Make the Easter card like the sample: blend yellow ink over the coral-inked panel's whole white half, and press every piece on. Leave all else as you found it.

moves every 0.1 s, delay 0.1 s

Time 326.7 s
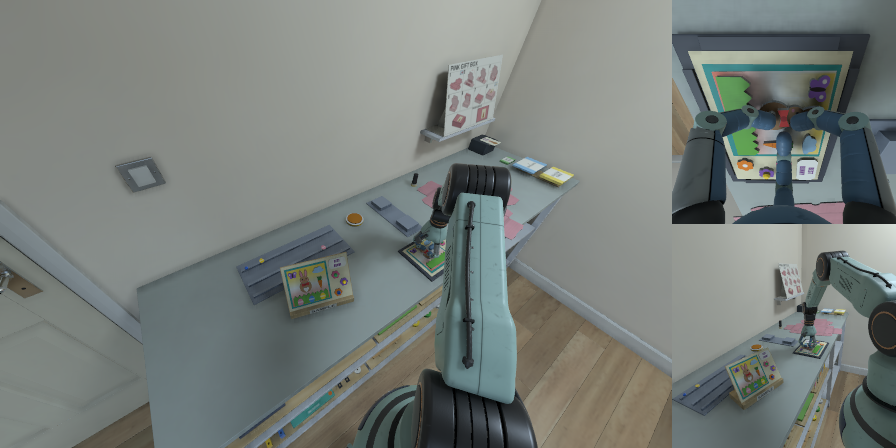C543 R591686406500600500493500600019t500481632i515509633m486508633e566570342

R500497500t500500501
R500494500t500501500
R500495500t500503500
hold
hold
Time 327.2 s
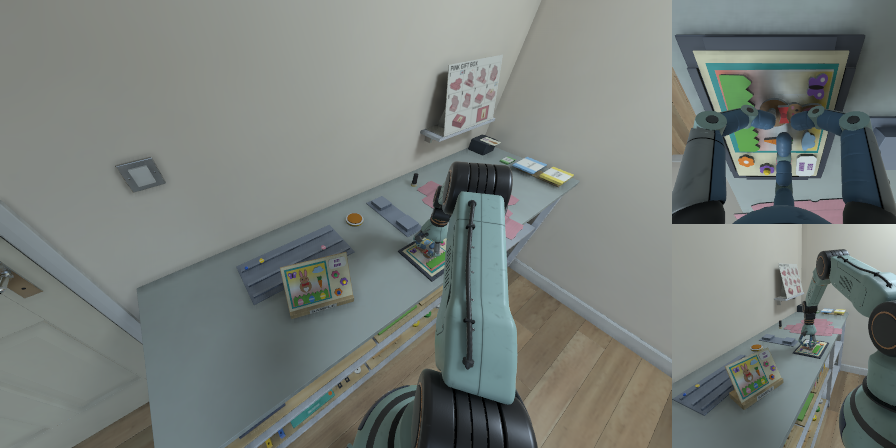C543 R591684406500600500493500600018t500483633i515509633m486508633e566568341

hold
Rt500505500i496497500m504497500
hold
Rt500505500i496497500m505498500
Rt500504500i495498500m505498500
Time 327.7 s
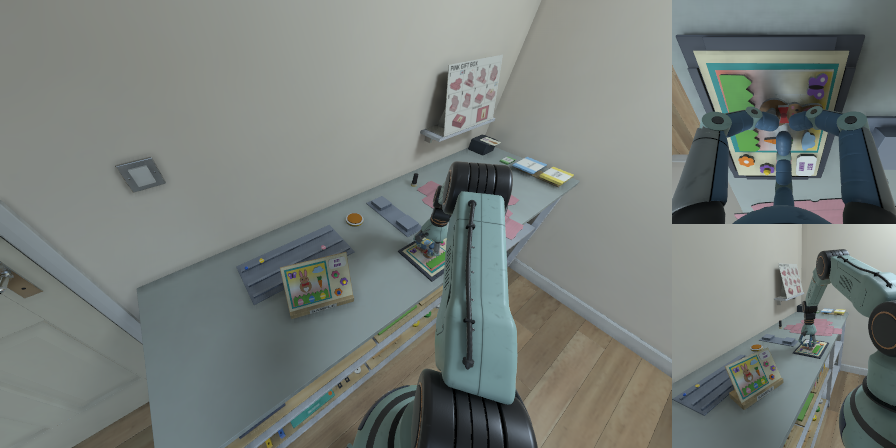C543 R590684406500600500493500600010t500487633i512506633m489506633e566568341

Rt500504500i495498500m505498500
Rt500505500i495498500m505497500
Rt500505500i495497500m504497500
Rt500503500i498499499m501499499
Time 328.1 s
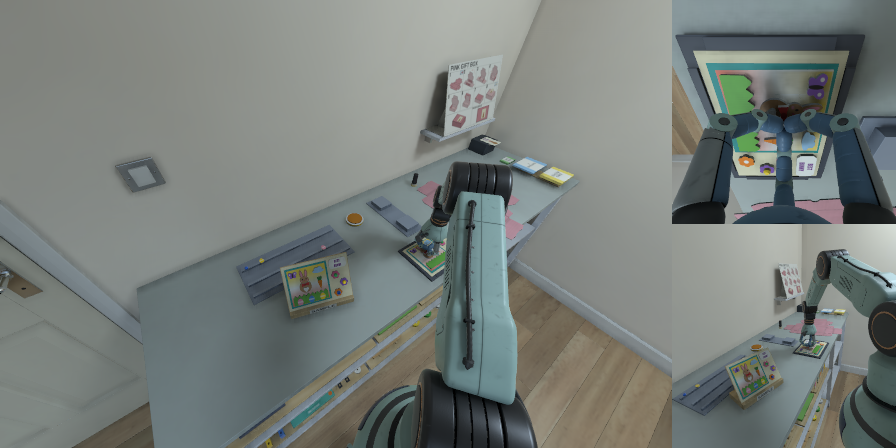C543 R590684406500600500493500600000t500492633i507504633m493504634e566568341

R498501499t500503498i496497497m505497497
R494503497i495497496m505497496
R494505496
R497505498t500503498
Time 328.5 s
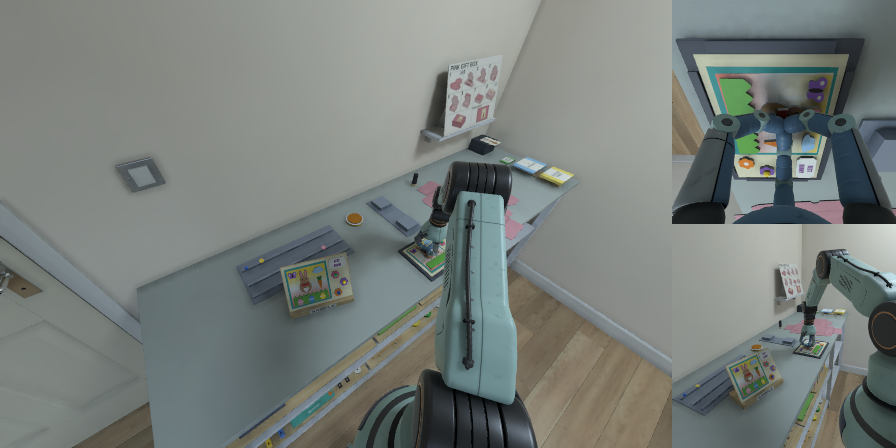C543 R589685405500600500493500600000t500493633i507504634m494504634e565568342

R499505499
R500506500
R500506500
hold
